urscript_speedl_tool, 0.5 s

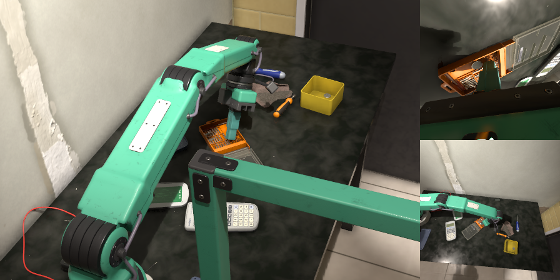R 4 897 1075, -21 87 -45, 41 -34 -85, 0. Camera 920, -4 65 76, 100 5 0

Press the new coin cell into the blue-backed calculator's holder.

speedl(in_tool([-0.001, -0.023, -0.008, -0.02, 0.00, 0.01]), a=5)
rq_move(255)
